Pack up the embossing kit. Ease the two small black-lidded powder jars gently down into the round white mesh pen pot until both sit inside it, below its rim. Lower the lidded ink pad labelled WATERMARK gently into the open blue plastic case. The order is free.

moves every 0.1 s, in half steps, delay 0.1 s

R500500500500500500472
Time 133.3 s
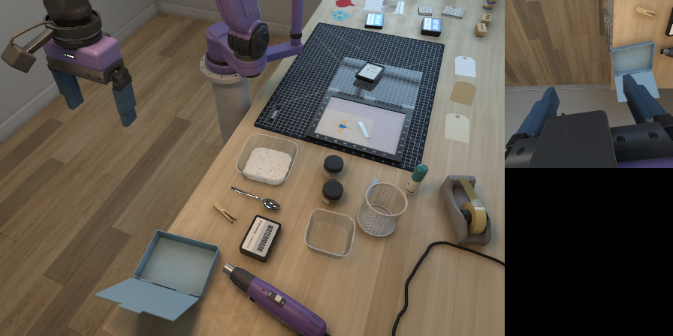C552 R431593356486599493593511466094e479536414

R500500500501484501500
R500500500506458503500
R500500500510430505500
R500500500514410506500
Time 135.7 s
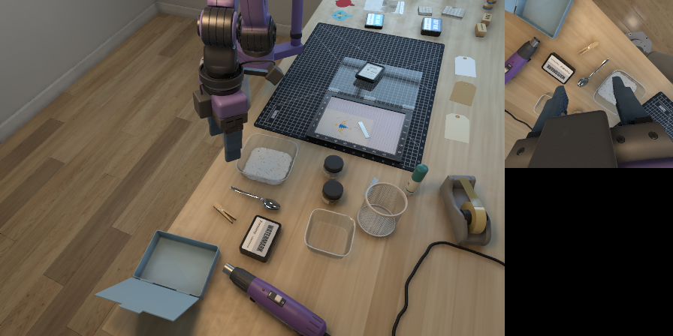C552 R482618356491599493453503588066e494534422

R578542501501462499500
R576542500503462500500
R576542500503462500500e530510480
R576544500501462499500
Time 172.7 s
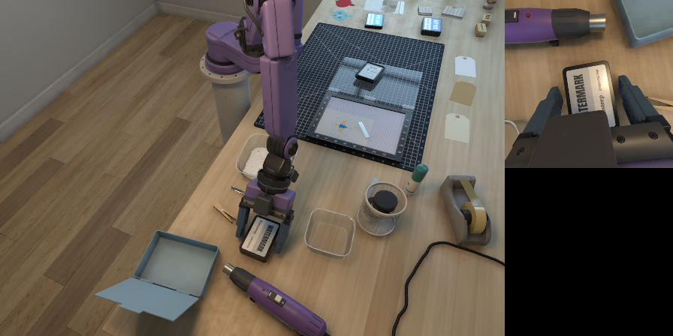C552 R494668330476582448409500542082e504558380

hold
R500500500500500500460
R500500500500500500460
R500500500500500500460
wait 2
R500500500500500500490
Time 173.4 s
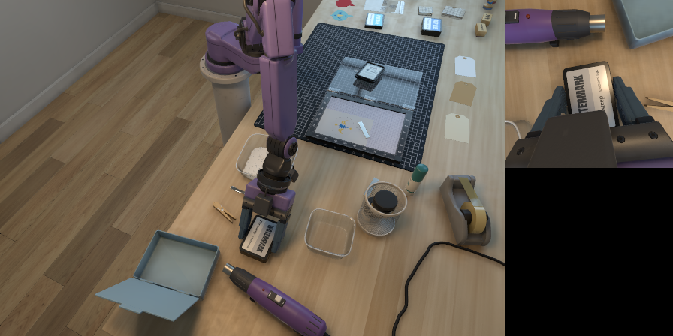C552 R493668330476582448409500542064e504557380

R500500500500500500490
R500500500500500500490
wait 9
R499494501500504500500
R497486503501510499500
R495476510504518499500
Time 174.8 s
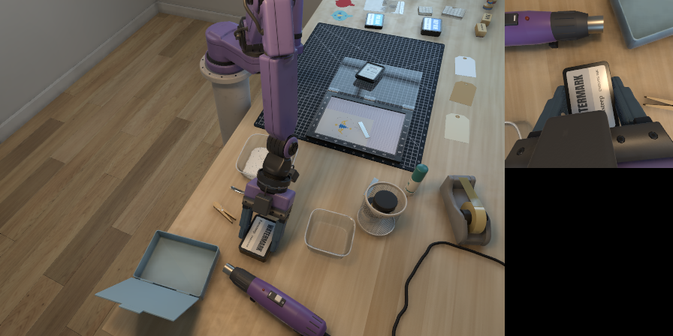C552 R493667330475582449410500544064e504557381

R492468518506526500500
R488468531507532499500
R482474539507536499500
R475478535506536500500
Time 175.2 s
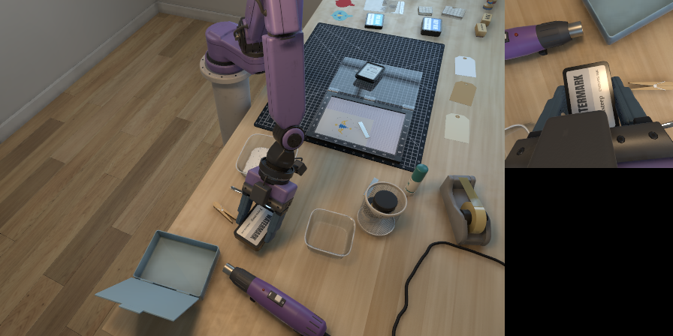C552 R491661335466585459421499562064e505552386

R468482522504536499500
R462484506504538499500
R456484494503538500500
R454486486503538500500
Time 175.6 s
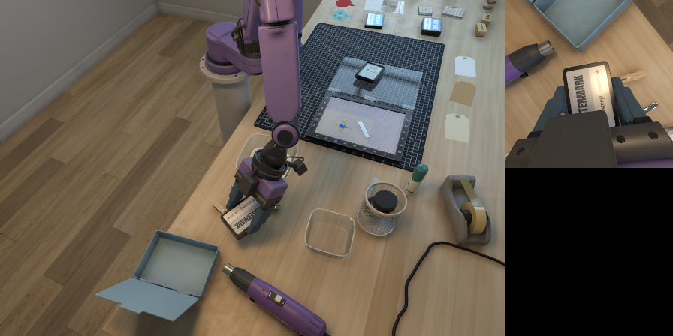C552 R484657338457586472441496581064e503549388

R453486479503538500500
R451488474501538501500
R450488473500536503500
R449492471498536504500
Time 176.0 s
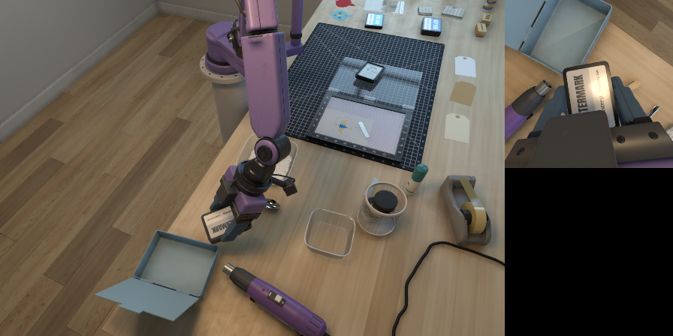C552 R473654333450586487467495594064e498552383

R449494471497536503500
R451498472497536503500
R451502472498536504500
R450506470497536506500
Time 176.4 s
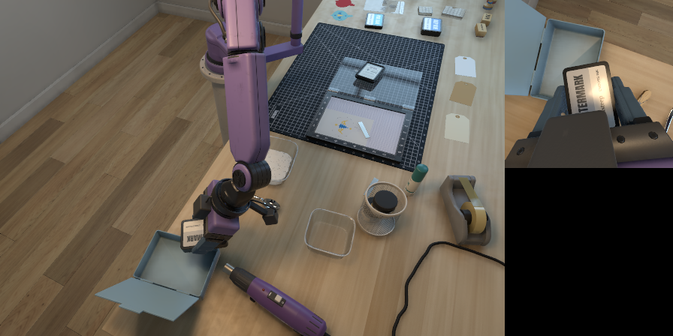C552 R462653327447585501494496600064e492557376

R451510472496536507500
R454512474494534505500
R460512477496528504500
R471508484497520503500
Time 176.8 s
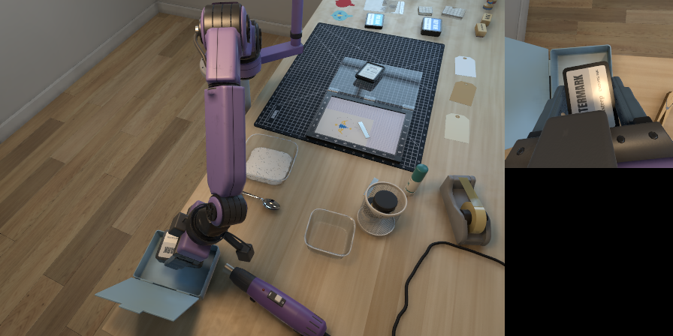C552 R451655321445583513521499598064e486566368

R483506488498514504500
R492502494
hold
hold
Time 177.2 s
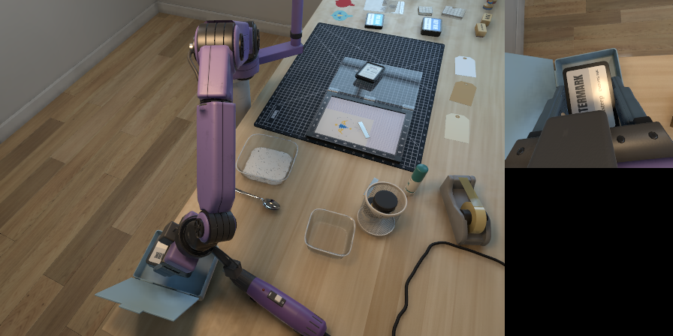C552 R448656319445582517529500596064e483571364

hold
R501508499
R501518499
R500530500
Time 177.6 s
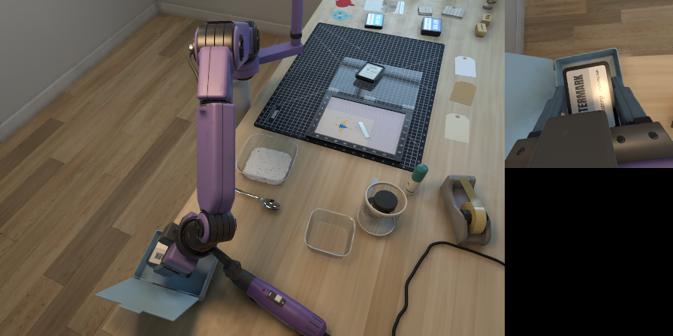C552 R448658319445582517529500596064e483571364

R500538500
R500534500
R500526500
R500520500500500497500
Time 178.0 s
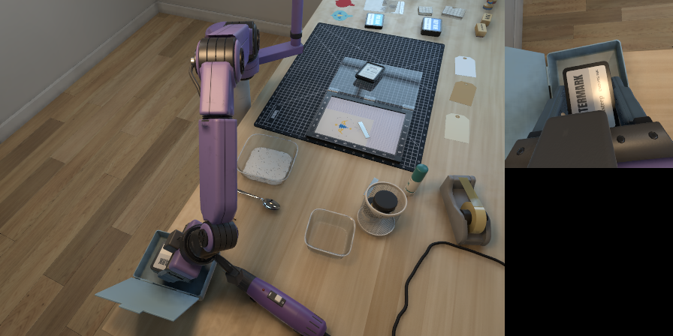C552 R448665319445582517529500596064e483575362

R500514500
R500506500
hold
hold
R500500500500500500510
R500500500500500500504
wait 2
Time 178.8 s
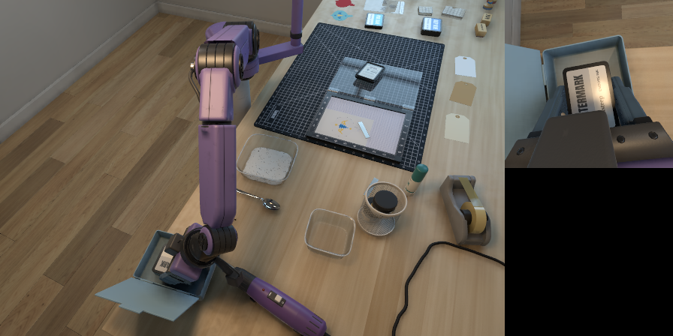C552 R448667319446582517529500596064e482577361

hold
hold
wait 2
R500490500
R503474500
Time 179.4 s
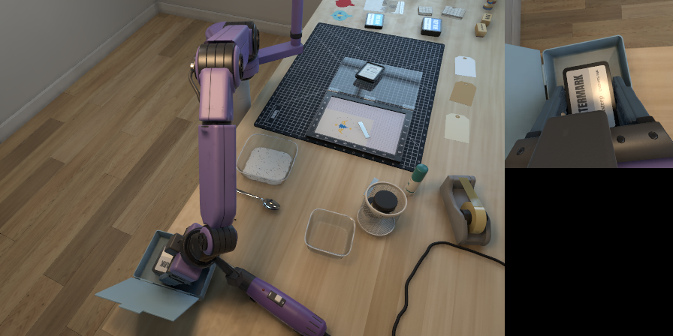C552 R448667319446582517529500596068e482577361

R507450499
R514430495
R523422492
R530428491
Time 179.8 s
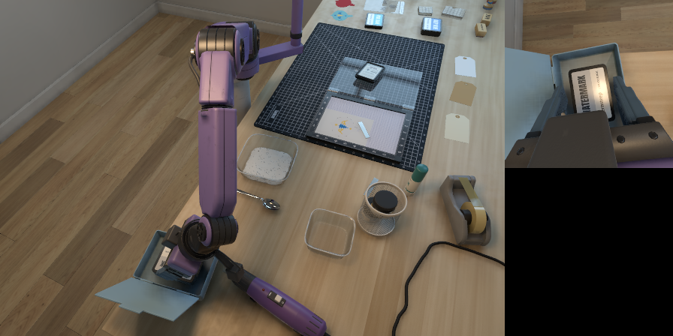C552 R450657319446582517529500596068e483571364

R526448492
R517468495
R506486497
R501496499
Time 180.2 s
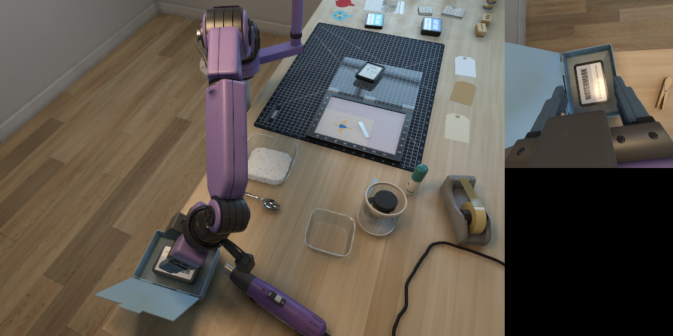C552 R455645317446582517529500596068e486566367

hold
hold
hold
hold
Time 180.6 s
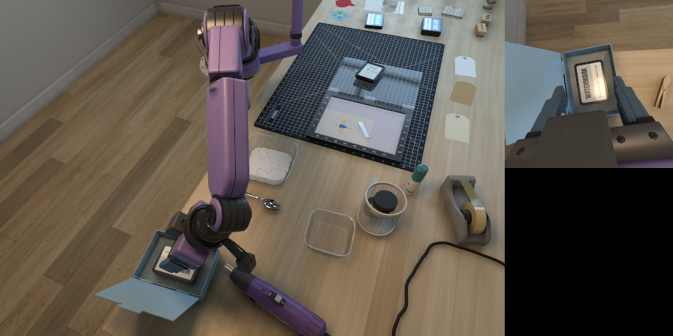C552 R455645317446582517529500596068e486566367

hold
hold
hold
hold
